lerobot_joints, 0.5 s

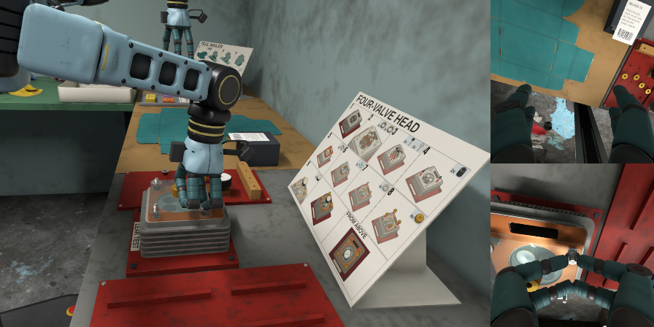R joints 31 90 -47 110 -92 82 -63, 353 -430 894, -14 1 -99, -12 -99 0, 8, tips 19 -12 109, 19 13 109, -19 6 108, -19 -6 108. L joints 104 32 -90 84 -79 98 -37, 518 134 1090, 0 0 -100, 0 -100 0, 112, tips 19 66 131, 19 -66 131, -19 -66 131, -19 66 131. Torso joints 715. Base. Camera 155 -934 1213, 47 80 -38, 87 -48 7
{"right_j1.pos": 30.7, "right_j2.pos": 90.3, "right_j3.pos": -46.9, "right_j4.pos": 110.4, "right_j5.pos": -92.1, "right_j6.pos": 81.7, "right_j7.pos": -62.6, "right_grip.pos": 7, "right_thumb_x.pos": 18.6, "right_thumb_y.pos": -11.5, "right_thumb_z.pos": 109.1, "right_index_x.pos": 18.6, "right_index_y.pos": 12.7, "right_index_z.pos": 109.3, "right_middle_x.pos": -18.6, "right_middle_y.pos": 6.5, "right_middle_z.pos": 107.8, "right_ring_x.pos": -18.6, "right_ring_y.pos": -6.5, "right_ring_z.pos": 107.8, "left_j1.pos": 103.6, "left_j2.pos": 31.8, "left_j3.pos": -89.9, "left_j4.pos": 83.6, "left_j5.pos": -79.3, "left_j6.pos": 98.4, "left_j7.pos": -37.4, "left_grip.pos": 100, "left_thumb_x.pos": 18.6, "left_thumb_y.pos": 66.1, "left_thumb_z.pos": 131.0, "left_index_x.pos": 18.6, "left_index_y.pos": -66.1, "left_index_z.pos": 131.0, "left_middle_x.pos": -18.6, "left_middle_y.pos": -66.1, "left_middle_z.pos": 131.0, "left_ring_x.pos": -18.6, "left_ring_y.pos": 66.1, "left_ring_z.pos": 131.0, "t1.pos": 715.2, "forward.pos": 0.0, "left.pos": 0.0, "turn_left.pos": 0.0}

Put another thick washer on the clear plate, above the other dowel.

{"right_j1.pos": 30.6, "right_j2.pos": 90.3, "right_j3.pos": -46.9, "right_j4.pos": 110.5, "right_j5.pos": -92.1, "right_j6.pos": 81.6, "right_j7.pos": -62.5, "right_grip.pos": 9, "right_thumb_x.pos": 18.6, "right_thumb_y.pos": -13.6, "right_thumb_z.pos": 109.1, "right_index_x.pos": 18.6, "right_index_y.pos": 14.7, "right_index_z.pos": 109.3, "right_middle_x.pos": -18.6, "right_middle_y.pos": 8.5, "right_middle_z.pos": 107.8, "right_ring_x.pos": -18.6, "right_ring_y.pos": -8.5, "right_ring_z.pos": 107.8, "left_j1.pos": 103.6, "left_j2.pos": 31.8, "left_j3.pos": -89.9, "left_j4.pos": 83.6, "left_j5.pos": -79.3, "left_j6.pos": 98.4, "left_j7.pos": -37.4, "left_grip.pos": 100, "left_thumb_x.pos": 18.6, "left_thumb_y.pos": 66.1, "left_thumb_z.pos": 131.0, "left_index_x.pos": 18.6, "left_index_y.pos": -66.1, "left_index_z.pos": 131.0, "left_middle_x.pos": -18.6, "left_middle_y.pos": -66.1, "left_middle_z.pos": 131.0, "left_ring_x.pos": -18.6, "left_ring_y.pos": 66.1, "left_ring_z.pos": 131.0, "t1.pos": 715.1, "forward.pos": 0.0, "left.pos": 0.0, "turn_left.pos": 0.0}
